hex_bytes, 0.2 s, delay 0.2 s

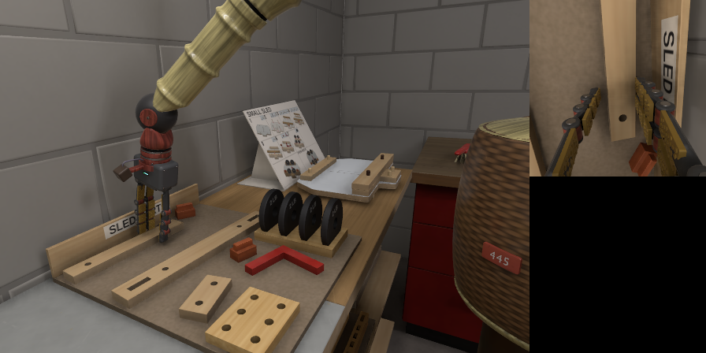R -271 346 734, -18 98 12, -81 -21 55, 48. Base. Camera 390, -1 29 96, 100 3 0

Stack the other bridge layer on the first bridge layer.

8058427E982C801800A2F800800800
